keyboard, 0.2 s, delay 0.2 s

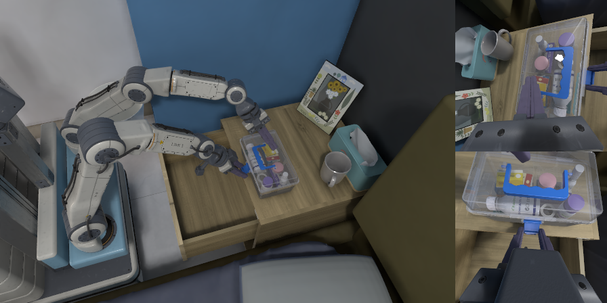R 73 962 594, 55 82 16, 29 0 -96, 31. L 177 893 654, 56 78 -28, -79 41 -46, 0. Camera 1185, 2 82 57, 100 -2 0

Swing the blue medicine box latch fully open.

R> z19 L> z5
